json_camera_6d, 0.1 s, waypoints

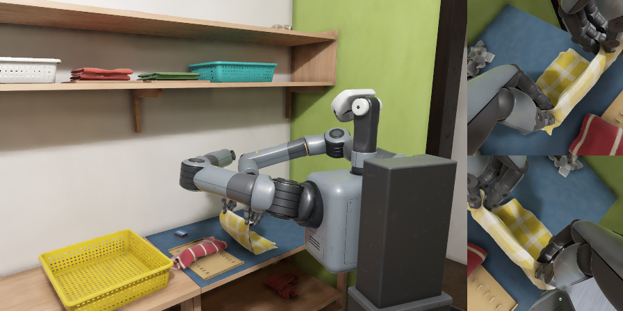R 58 257 1310, -22 98 2, 57 11 81, 0, tips 18 41 123, 24 58 124, 6 53 126, -13 48 121. L -29 234 1419, -22 98 3, -90 -19 -38, 0, tips 16 -40 124, 24 -53 126, 6 -52 126, -13 -48 121. Base. Camera 663, -2 -98 -20
{"right": {"position": [0.058, 0.257, 1.310], "rotation": [-0.791, -0.190, 0.581, 0.572, 0.107, 0.813], "gripper": 0.000, "thumb": [0.018, 0.041, 0.123], "index": [0.024, 0.058, 0.124], "middle": [0.006, 0.053, 0.126], "ring": [-0.013, 0.048, 0.121]}, "left": {"position": [-0.029, 0.234, 1.419], "rotation": [0.368, 0.108, -0.924, -0.904, -0.192, -0.383], "gripper": 0.000, "thumb": [0.016, -0.040, 0.124], "index": [0.024, -0.053, 0.126], "middle": [0.006, -0.052, 0.126], "ring": [-0.013, -0.048, 0.121]}, "base": [0.000, 0.000, 0.000]}

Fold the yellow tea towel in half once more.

{"right": {"position": [0.058, 0.255, 1.309], "rotation": [-0.792, -0.188, 0.581, 0.574, 0.097, 0.813], "gripper": 0.000, "thumb": [0.019, 0.057, 0.117], "index": [0.023, 0.050, 0.121], "middle": [0.006, 0.043, 0.121], "ring": [-0.013, 0.048, 0.121]}, "left": {"position": [-0.032, 0.228, 1.414], "rotation": [0.368, 0.108, -0.924, -0.905, -0.186, -0.382], "gripper": 0.000, "thumb": [0.019, -0.060, 0.116], "index": [0.023, -0.040, 0.120], "middle": [0.006, -0.041, 0.121], "ring": [-0.013, -0.047, 0.121]}, "base": [0.000, 0.000, -0.001]}
